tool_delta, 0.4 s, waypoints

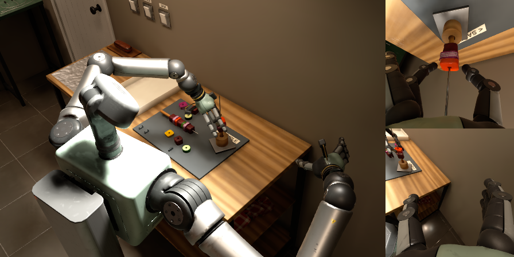R 331 932 881, 8 42 91, 94 -33 6, 126, tips 0 -75 145, 23 74 147, 0 74 147, -23 74 147. L 14 1082 1270, 50 87 0, -4 3 100, 50, tips 0 34 145, 23 -99 132, 0 -33 147, -23 -98 132. Base. Camera 1249, -6 66 75, 100 9 0

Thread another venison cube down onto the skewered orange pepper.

R500500500500500500500 L531521467496499494501t500501500i500497497r500496497 B500500500
